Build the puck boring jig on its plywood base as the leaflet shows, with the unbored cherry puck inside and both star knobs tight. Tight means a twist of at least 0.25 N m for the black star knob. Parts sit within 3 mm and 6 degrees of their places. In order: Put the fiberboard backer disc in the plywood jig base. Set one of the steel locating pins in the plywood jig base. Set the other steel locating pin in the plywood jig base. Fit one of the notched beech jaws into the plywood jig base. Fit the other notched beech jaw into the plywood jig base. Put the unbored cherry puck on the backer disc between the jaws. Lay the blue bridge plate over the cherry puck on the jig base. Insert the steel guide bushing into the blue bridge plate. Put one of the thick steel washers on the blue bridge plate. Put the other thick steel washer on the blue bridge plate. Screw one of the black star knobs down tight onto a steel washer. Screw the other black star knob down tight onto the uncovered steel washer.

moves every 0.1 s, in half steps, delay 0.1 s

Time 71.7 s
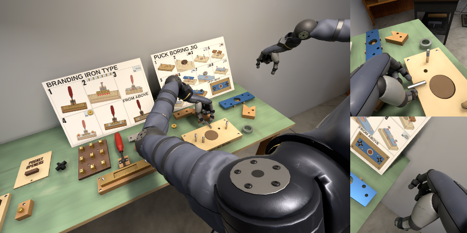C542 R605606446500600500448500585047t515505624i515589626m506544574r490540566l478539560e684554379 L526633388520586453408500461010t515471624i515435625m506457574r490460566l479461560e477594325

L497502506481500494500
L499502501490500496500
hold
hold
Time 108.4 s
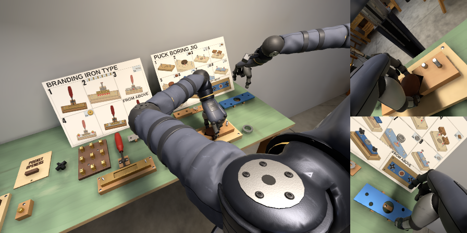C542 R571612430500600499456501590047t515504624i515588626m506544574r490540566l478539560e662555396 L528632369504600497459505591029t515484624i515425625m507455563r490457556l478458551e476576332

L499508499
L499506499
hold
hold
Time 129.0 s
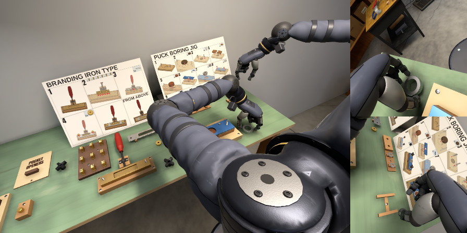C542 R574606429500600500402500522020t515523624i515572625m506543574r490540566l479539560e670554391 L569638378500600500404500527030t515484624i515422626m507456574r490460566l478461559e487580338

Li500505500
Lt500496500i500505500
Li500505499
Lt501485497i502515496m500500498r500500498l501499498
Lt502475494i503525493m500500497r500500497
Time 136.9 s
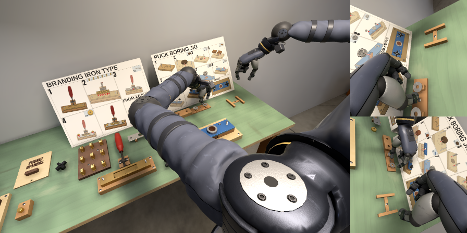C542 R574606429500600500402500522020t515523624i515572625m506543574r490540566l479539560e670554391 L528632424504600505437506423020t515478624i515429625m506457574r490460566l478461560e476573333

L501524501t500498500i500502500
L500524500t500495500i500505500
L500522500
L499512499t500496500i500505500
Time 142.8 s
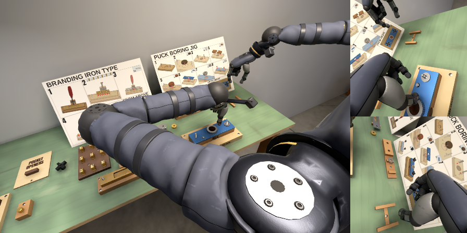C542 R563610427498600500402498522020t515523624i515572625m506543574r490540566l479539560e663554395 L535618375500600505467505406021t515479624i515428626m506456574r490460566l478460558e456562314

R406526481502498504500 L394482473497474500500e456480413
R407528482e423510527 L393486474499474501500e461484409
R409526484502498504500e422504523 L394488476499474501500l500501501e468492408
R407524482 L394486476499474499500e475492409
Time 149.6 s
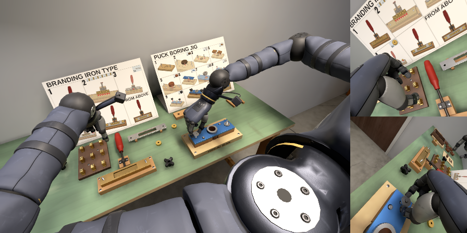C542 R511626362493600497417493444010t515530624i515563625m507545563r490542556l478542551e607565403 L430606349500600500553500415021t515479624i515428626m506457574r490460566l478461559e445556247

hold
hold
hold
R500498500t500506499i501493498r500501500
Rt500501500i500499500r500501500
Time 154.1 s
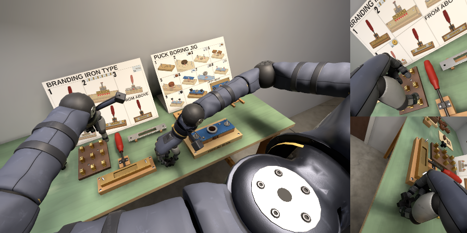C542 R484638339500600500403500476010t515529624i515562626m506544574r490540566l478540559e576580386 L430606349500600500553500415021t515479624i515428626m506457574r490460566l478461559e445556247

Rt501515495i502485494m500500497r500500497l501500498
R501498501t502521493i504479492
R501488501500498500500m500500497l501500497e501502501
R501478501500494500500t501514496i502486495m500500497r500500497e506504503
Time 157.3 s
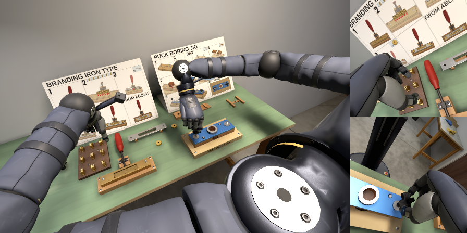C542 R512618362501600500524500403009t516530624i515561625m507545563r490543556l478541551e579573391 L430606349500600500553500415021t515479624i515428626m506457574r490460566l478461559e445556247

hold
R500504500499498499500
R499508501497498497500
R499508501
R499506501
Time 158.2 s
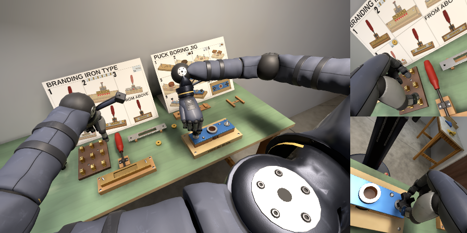C542 R512621362502600499525498403009t516530624i515561625m507545563r490543556l478541551e578574390 L430606349500600500553500415021t515479624i515428626m506457574r490460566l478461559e445556247

R500512500
R500512500
R501508501
R501504501
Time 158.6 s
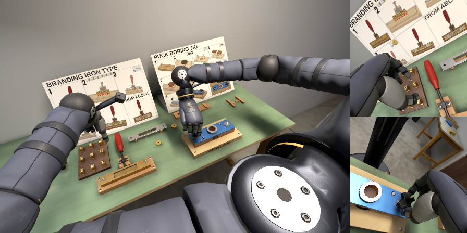C542 R512623361502600499525498403009t516530624i515561625m507545563r490543556l478541551e578575390 L430606349500600500553500415021t515479624i515428626m506457574r490460566l478461559e445556247

Rt501510497i502490497
Rt501512496i502487496
Rt501514495i502485495
R501500501t500507498i501492498
R500498503503500503500t500500501i501500500
Rt500498501i500502500
R499498504t500497500i500502499
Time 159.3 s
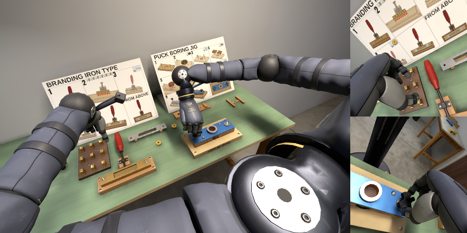C542 R511623362501600500525500403010t515530624i516563626m507545563r490543556l478541551e579575390 L430606349500600500553500415021t515479624i515428626m506457574r490460566l478461559e445556247

R497498506t500496500i499503500
R499500507t500492500i500508500m500500502r500499502l500499502
R499500507t500490500i500513499m500498506r500497503l500499504
R499500507i500513499m500500506r500499505l500499503
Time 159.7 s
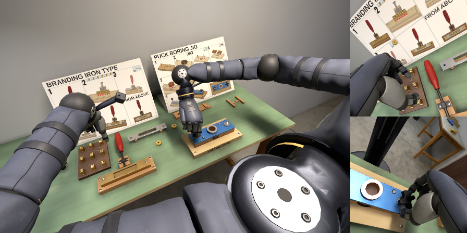C542 R511623363500600500525500403019t515524624i515570626m507545564r490542557l478541552e579575390 L430606349500600500553500415021t515479624i515428626m506457574r490460566l478461559e445556247

R496498504i500506500m500500506r500499503l501499505
R490500505i500500501m499500506r500500502l501499504e490488496
R485500505r500501504l501499504e484482494
R482500508i500498500r500500504l500500502e481482491
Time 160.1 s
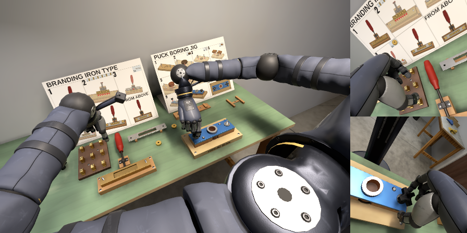C542 R510623364501600500525500403029t515518624i515578626m506544572r490541561l479539558e577574389 L430606349500600500553500415021t515479624i515428626m506457574r490460566l478461559e445556247

R479500514500502503500e486486492
R481500521i499497499l500500501
R488500525500502500500i499496499r500499501
R495500528i500494499r500499501
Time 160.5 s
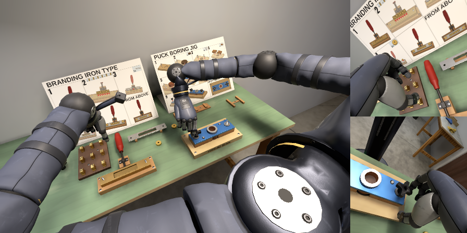C542 R506623367500600500524500403030t515517624i515580626m506544574r490541565l478539559e574571388 L430606349500600500553500415021t515479624i515428626m506457574r490460566l478461559e445556247

R505500530500502500500i500493499
R517500526500504500500i501491500r500500501
R526500522i502491500
R532502513i502494500
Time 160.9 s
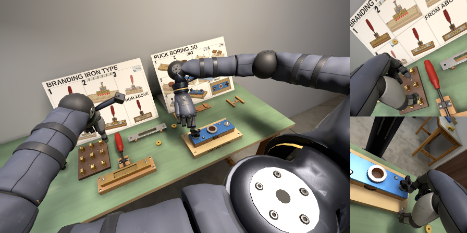C542 R507623372500600500521500402028t515517624i514576625m506544573r490540566l479539560e574571388 L429606349500600500553500415021t515479624i515428626m506457574r490460566l478461559e445556247

R533502500500500500500m500500501
R529500489500502500500
R523502481i501502500
R517502475i501504501
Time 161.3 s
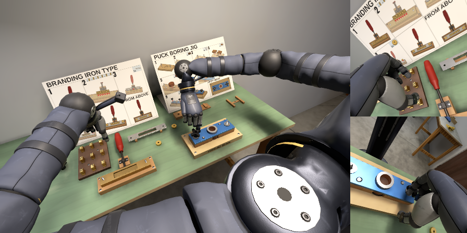C542 R513623372500600500520500402024t515518624i515569624m506543574r490540566l479539560e581572392 L430606349500600500553500415021t515479624i515428626m506457574r490460566l478461559e445556247

R506502473500502500500i500506501e509496505
R496500472i500508501e496498499
R486500476i499508501e486502492
R478502480500502500500i499508501e478500488
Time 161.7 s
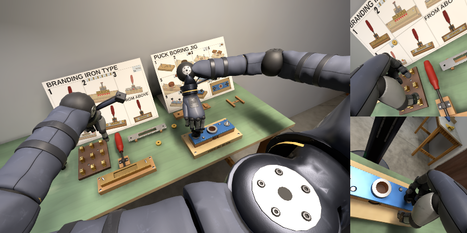C542 R514623367500600500519500402025t515518624i517572625m506544574r490540566l479539560e583572393 L430606349500600500553500415021t515479624i515428626m506457574r490460566l478461559e445556247

R473500488i498507500
R472500498500502500500i498505500
R473500508i498502500
R478500518501504501500i498499500
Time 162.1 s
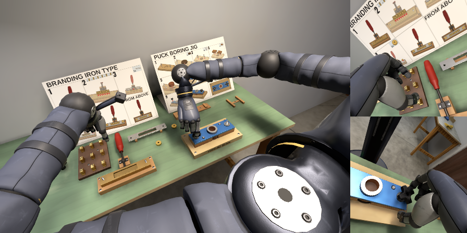C542 R509623365500600500519499402030t515518624i516581626m506544574r490540566l479539560e578572390 L430606349500600500553500415021t515479624i515428626m506457574r490460566l478461559e445556247

R485500525i498497500
R494500530i499495500
R504500528500502500500i500494499
R514500526i501492499
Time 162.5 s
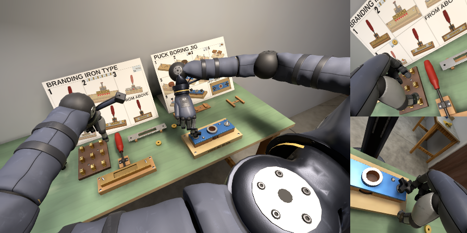C542 R506623370500600500517500401031t515517624i513583626m506544574r490540566l479539560e575572389 L430606349500600500553500415021t515479624i515428626m506457574r490460566l478461559e445556247

R523500522500502500500i502490499
R532500516i502489500
R537502504500500500500i502493500
R535502492
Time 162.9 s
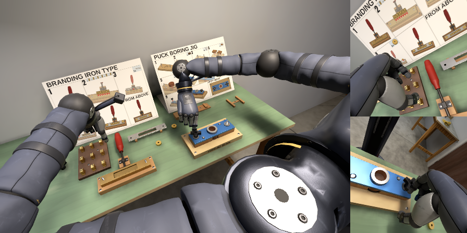C542 R510623373499600500515500401027t515517624i514574625m506543574r490540566l479539560e579572391 L429606349500600500553500415021t515479624i515428626m506457574r490460566l478461559e445556247

R528500482500500497500
R516502474500502497500i501501500e514502508
R507502471i501504501e509498505
R499502472i500506501
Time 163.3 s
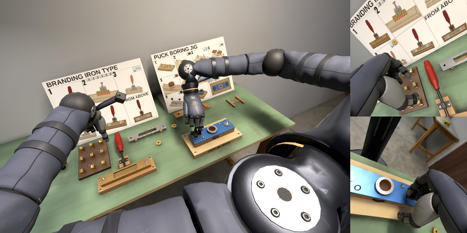C542 R514623370500600500513500401024t515518624i516569624m506543574r490540566l479539560e585573394 L430606349500600500553500415021t515479624i515428626m506457574r490460566l478461559e445556247

R488500475500502500500i500508501
R481500479i499508501
R474500487i499508501
R470500497499502501500i498506500
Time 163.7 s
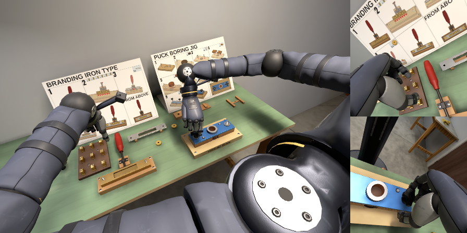C542 R512624365501600500513500401027t515518624i517575626m506544574r490540566l479539560e583573393 L430605349500600500553500415021t515479624i515428626m506457574r490460566l478461559e445556247

R475500501i498504500
R486500503
Ri498499500
Ri498497499
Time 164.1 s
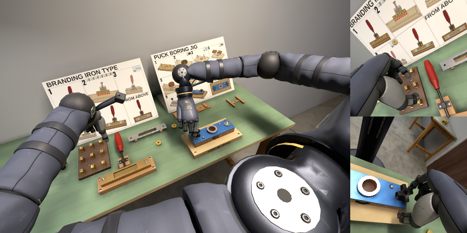C542 R508624365500600499512499401030t515518624i515581626m506544574r490540566l479539560e579573391 L430606349500600500553500415021t515479624i515428626m506457574r490460566l478461559e445556247

Ri499496499
Ri499495499
R497500503i500495500
R492500512500502500500i500494500
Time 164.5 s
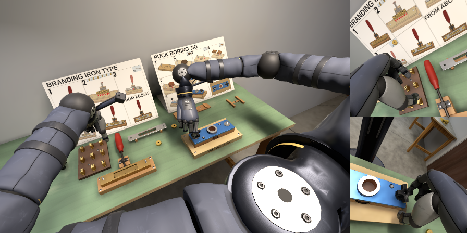C542 R508624365500600499512499401030t515517624i514580625m506544574r490540566l479539560e579573391 L430606349500600500553500415021t515479624i515428626m506457574r490460566l478461559e445556247

R489498520
R492500526500502500500i501493500
R498500528i501492500
R510500528501502501500
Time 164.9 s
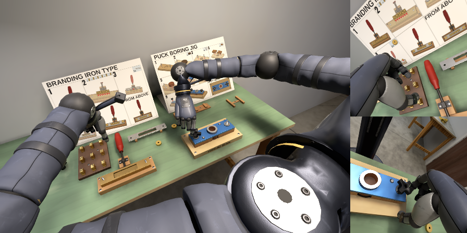C542 R506624369500600499511499401029t515517624i514580626m506544574r490540566l479539560e577573390 L430606349500600500553500415021t515479624i515428626m506457574r490460566l478461559e445556247

R519500523i501491499
R529502516501502499500
R533502506e528498517
R531502496500502500500i502497500e532498519
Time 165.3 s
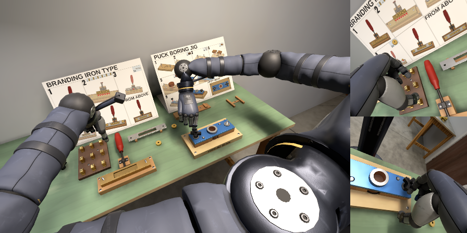C542 R510624373500600500509500400026t515517624i514573625m506543574r490540566l479539560e581573392 L429606349500600500553500415021t515479624i515428626m506457574r490460566l478461559e445556247

R528502488i502500500
R522502479499500499500
R515502473499500499500i500505501
R502502469500502500500i500507501
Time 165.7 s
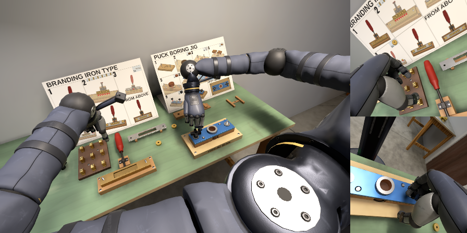C542 R515624371500600500508500400024t515518624i516569624m506543574r490540566l479539560e587573395 L430606349500600500553500415021t515479624i515428626m506457574r490460566l478461559e445556247

R492500473i499508501
R484500477500502500500i499508501
R475500483500502500500i498508501
R471500493i498507500
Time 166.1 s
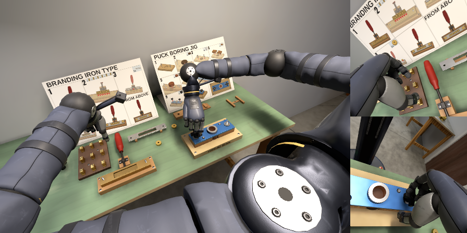C542 R513624365500600500507500400027t515518624i516574625m506544574r490540566l479539560e586574395 L430605349500600500553500415021t515479624i515428626m506457574r490460566l478461559e445556247

R470500503500502500500i498505500
R474500514
R481498521501504501500i498499500
R490500526i499497500
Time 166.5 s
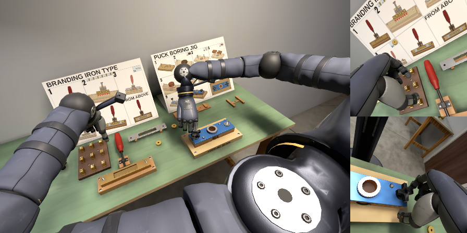C542 R508624366500600500506500400031t515518624i515582626m506544574r490540566l479539560e581574392 L430606349500600500553500415021t515479624i515428626m506457574r490460566l478461559e445556247

R498500528i499495499
R507500528500502500500i500493499
R515500525i501492499e517494511
R525500517500502500500i502490500e523494516
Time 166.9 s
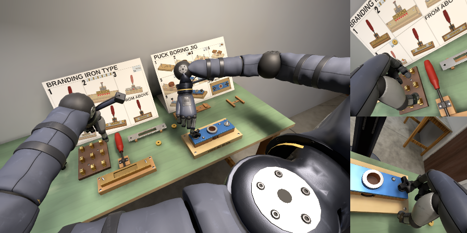C542 R507624371500600500504500400031t515517624i513583625m506544574r490540566l479539560e580573391 L429606349500600500553500415021t515479624i515428626m506457574r490460566l478461559e445556247

R534502510i502490500
R537502499500500500500i502494500
R532502489i502497500
R523502478499500499500
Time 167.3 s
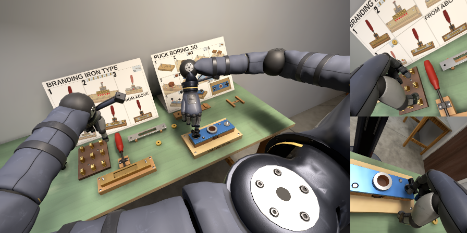C542 R513624373499600500502500400026t515517624i515572625m506543574r490540566l479539560e586573395 L430606349500600500553500415021t515479624i515428626m506457574r490460566l478461559e445556247

R515502473500502497500i501502501
R505502472i500504501
R495502473i500506501
R486500476500502500500i499507501
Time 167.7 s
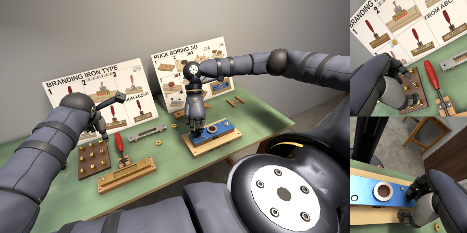C542 R515624368500600500501500400024t515518624i516570625m506543574r490540566l479539560e589574396 L430606349500600500553500415021t515479624i515428626m506457574r490460566l478461559e445556247

R482500481t500505500i499501500
R481500488i499501500
R483500495t500505500i499500500
R487500499t500504500
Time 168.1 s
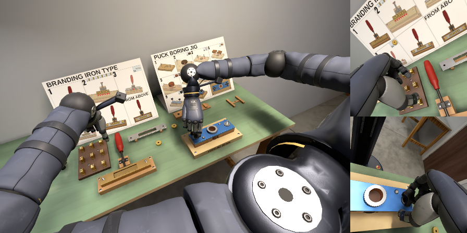C542 R513624365501600500501500400022t515522624i516572625m506544574r490540566l479539560e586574395 L430605349500600500553500415021t515479624i515428626m506457574r490460566l478461559e445556247

R493500499t500504500
R497500497t500504500
R497500494t500504500
R497500494t500504500
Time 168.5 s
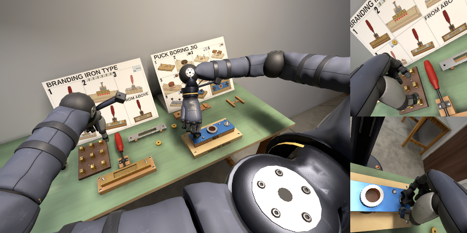C542 R512624364501600500501500400017t515526624i516573626m506544574r490540566l479539560e585574394 L430606349500600500553500415021t515479624i515428626m506457574r490460566l478461559e445556247

R498500493
R498500493t500508498i500491498r500500499l500500499
R498500493t502524492i502475493m500500497r500500497l500500497
R498500493t504537483i505463484l501500497e501492501
